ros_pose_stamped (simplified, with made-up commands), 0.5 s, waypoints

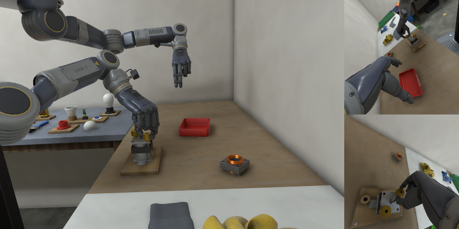R 415 180 101, 0 0 -100, 98 -18 0, 12, tips 15 28 124, 15 66 126, 7 44 74, -10 40 66, -21 39 60. L 418 526 207, 0 0 -100, -27 96 0, 96, tips 15 12 123, 24 -105 124, 6 -106 125, -10 -40 66, -21 -39 60. Base. Camera 692 -389 326, -31 91 -26, 95 30 -6
right_pose: {position: {x: 0.4147, y: 0.1803, z: 0.1007}, orientation: {x: 0.768, y: 0.641, z: 0.003, w: 0.000}}
right_gripper: {position: 0.0119}
right_thumb: {thumb_x: 0.0150, thumb_y: 0.0278, thumb_z: 0.1240}
right_index: {index_x: 0.0151, index_y: 0.0658, index_z: 0.1258}
right_middle: {middle_x: 0.0067, middle_y: 0.0437, middle_z: 0.0741}
right_ring: {ring_x: -0.0098, ring_y: 0.0397, ring_z: 0.0656}
right_little: {little_x: -0.0212, little_y: 0.0388, little_z: 0.0597}
left_pose: {position: {x: 0.4185, y: 0.5260, z: 0.2065}, orientation: {x: -0.139, y: 0.990, z: 0.000, w: 0.001}}
left_gripper: {position: 0.0960}
left_thumb: {thumb_x: 0.0150, thumb_y: 0.0123, thumb_z: 0.1230}
left_index: {index_x: 0.0239, index_y: -0.1054, index_z: 0.1243}
left_middle: {middle_x: 0.0060, middle_y: -0.1062, middle_z: 0.1253}
left_ring: {ring_x: -0.0102, ring_y: -0.0403, ring_z: 0.0662}
left_little: {little_x: -0.0213, little_y: -0.0387, little_z: 0.0600}
base: {forward: 0.0000, left: 0.0000, turn_left: 0.000}

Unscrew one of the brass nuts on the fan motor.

right_pose: {position: {x: 0.4145, y: 0.1790, z: 0.1003}, orientation: {x: 0.774, y: 0.633, z: -0.001, w: 0.004}}
right_gripper: {position: 0.0000}
right_thumb: {thumb_x: 0.0160, thumb_y: 0.0422, thumb_z: 0.1200}
right_index: {index_x: 0.0171, index_y: 0.0488, index_z: 0.1201}
right_middle: {middle_x: 0.0067, middle_y: 0.0438, middle_z: 0.0704}
right_ring: {ring_x: -0.0098, ring_y: 0.0398, ring_z: 0.0626}
right_little: {little_x: -0.0203, little_y: 0.0395, little_z: 0.0558}
left_pose: {position: {x: 0.4186, y: 0.5252, z: 0.2070}, orientation: {x: -0.139, y: 0.990, z: 0.000, w: 0.001}}
left_thumb: {thumb_x: 0.0150, thumb_y: 0.0120, thumb_z: 0.1231}
left_index: {index_x: 0.0231, index_y: -0.1057, index_z: 0.1242}
left_ring: {ring_x: -0.0102, ring_y: -0.0406, ring_z: 0.0661}
left_little: {little_x: -0.0213, little_y: -0.0390, little_z: 0.0607}
base: {forward: 0.0000, left: -0.0001, turn_left: 0.000}
